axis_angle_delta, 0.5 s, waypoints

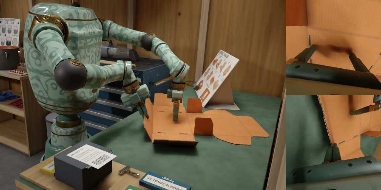R 440 -156 62, 44 8 -89, 88 16 45, 2. L 547 6 23, -2 -2 -100, 10 -99 2, 110. Base. Camera 636 -1110 450, -21 93 -29, 97 23 3

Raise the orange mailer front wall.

right position: -3.0 1.0 -0.5; rotation: -0.02 0.12 -0.99 5.8; gripper: 0.0
left position: -0.6 -0.2 0.0; rotation: 0.02 0.02 -1.00 2.3
base: 0.0 0.0 0.0
